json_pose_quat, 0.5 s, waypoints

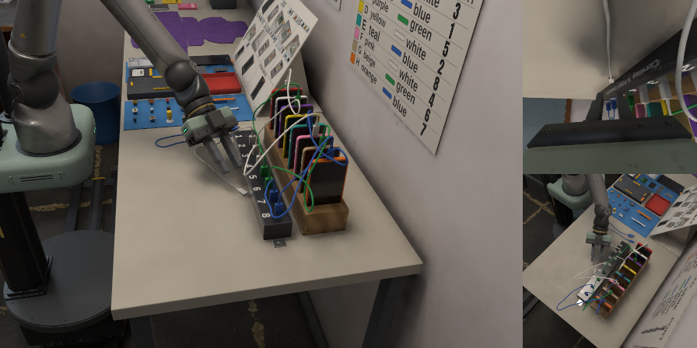R 471 -349 56, 36 -67 -65, 88 48 -1, 23. Base. Camera 335 -1148 621, 20 78 -59, 97 -22 4
{"arm": {"position": [0.471, -0.349, 0.056], "rotation": [0.357, 0.462, 0.782, -0.219], "gripper": 0.023}, "base": [0.000, 0.000, 0.000]}

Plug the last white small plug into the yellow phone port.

{"arm": {"position": [0.476, -0.358, 0.046], "rotation": [0.361, 0.462, 0.781, -0.216]}}
